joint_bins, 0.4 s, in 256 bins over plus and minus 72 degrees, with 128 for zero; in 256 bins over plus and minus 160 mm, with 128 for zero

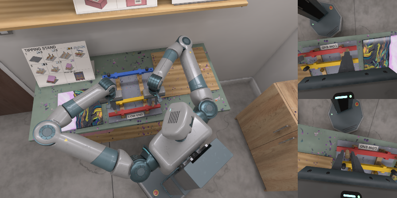R joints 101 29 -79 141 -72 93 -39, 350 -96 126, 0 0 -100, 46 89 0, 28. L joints 121 34 -104 123 114 -80 56, 464 125 164, 0 0 -100, 46 89 0, 0. Torso joints 606. Base. Camera -43 283 1228, 35 -30 -89, -63 -77 1

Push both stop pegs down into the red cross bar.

132 128 130 126 133 128 127 57 128 128 128 128 128 128 128 1 129 128 128 128
